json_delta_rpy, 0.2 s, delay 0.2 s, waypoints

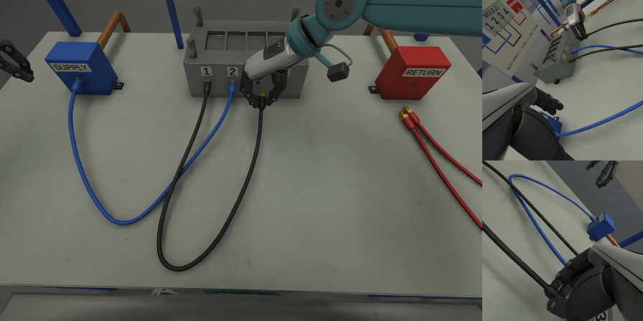R 535 -36 65, 7 -1 -100, 8 100 0, 11, tips 15 32 124, 24 59 125, 7 59 124. L 450 420 165, 0 0 -100, -65 76 0, 96, tips 15 12 123, 21 -104 125, 4 -107 125. Base. Head 1 59. Camera 168 1 419, 51 1 -86, 2 -100 0

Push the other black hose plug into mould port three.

{"right": {"position": {"x": 2.1, "y": 8.0, "z": -1.8}, "rotation": {"roll": 0.3, "pitch": 0.9, "yaw": 4.0}, "grip": 0.00, "thumb": {"thumb_x": 1.8, "thumb_y": 17.2, "thumb_z": -6.0}, "index": {"index_x": -1.8, "index_y": -10.4, "index_z": -4.0}, "middle": {"middle_x": -0.6, "middle_y": -7.2, "middle_z": -3.3}}, "left": {"position": {"x": -0.3, "y": 0.0, "z": -1.0}, "rotation": {"roll": 0.4, "pitch": 0.6, "yaw": 0.0}, "thumb": {"thumb_x": -0.1, "thumb_y": -0.3, "thumb_z": 0.1}, "index": {"index_x": 0.1, "index_y": -1.8, "index_z": -0.7}, "middle": {"middle_x": 0.0, "middle_y": 0.2, "middle_z": 0.0}}, "base": {"forward": -0.4, "left": 0.5, "turn_left": 0.0}, "head": {"pan": -0.1, "tilt": 0.0}}
